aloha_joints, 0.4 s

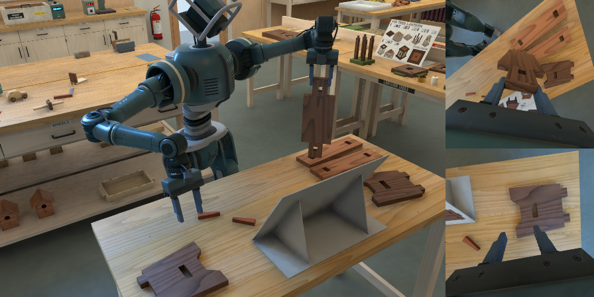R joints 22 83 -23 103 -105 76 -153, 437 -490 1024, 28 -7 -96, -19 -98 2, 55. L joints 106 43 -77 95 105 -109 172, 453 196 1237, 2 -4 -100, 90 43 0, 56. Torso joints 486. Base. Camera 1148 -1084 1726, -61 64 -47, 74 67 -4
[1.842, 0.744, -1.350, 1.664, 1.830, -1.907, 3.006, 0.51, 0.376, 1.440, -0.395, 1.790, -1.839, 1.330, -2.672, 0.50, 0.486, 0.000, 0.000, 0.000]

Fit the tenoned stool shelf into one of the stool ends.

[1.844, 0.742, -1.349, 1.663, 1.832, -1.911, 3.007, 0.45, 0.393, 1.244, -0.459, 1.561, -2.018, 1.178, -2.751, 0.50, 0.486, 0.000, 0.000, 0.000]
